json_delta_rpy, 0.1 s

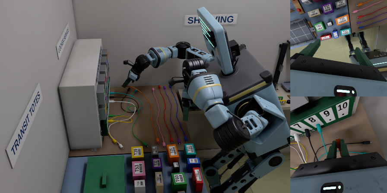R 634 -423 111, 57 -8 -82, -15 -99 0, 13. L 356 214 334, 0 -1 -100, -48 -88 1, 110. Base. Camera 626 1227 1056, -6 -84 -53, -100 8 -1

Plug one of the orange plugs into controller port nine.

{"right": {"position": {"x": 12.4, "y": 0.7, "z": -5.4}, "rotation": {"roll": -0.4, "pitch": 0.2, "yaw": 2.5}, "grip": 0.00}}
